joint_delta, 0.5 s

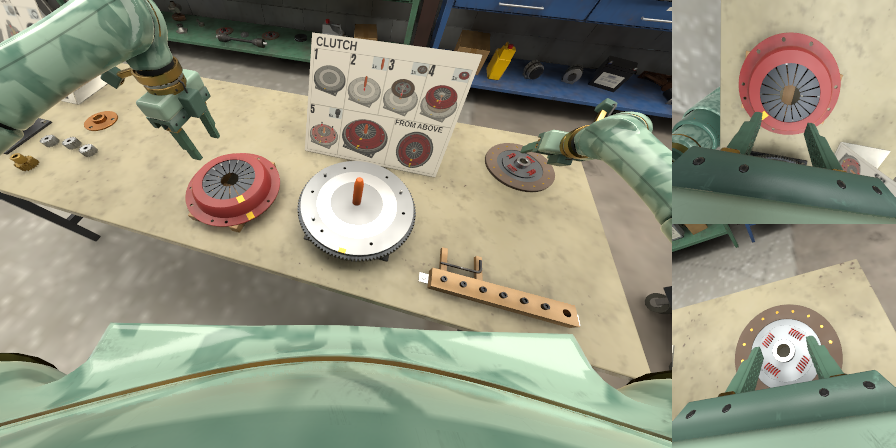R joints 54 56 -47 61 70 -53 33, 630 -564 74, 62 -17 -76, -28 -96 0, 61. L joints 85 50 -72 94 127 -124 -20, 510 294 193, 0 0 -100, 96 -26 0, 60. Torso joints 350. Base. Camera 128 1 528, 49 1 -87, 2 -100 0

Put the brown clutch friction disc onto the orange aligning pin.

R504480496470495510486500 L500499500499500500499500 B500500500
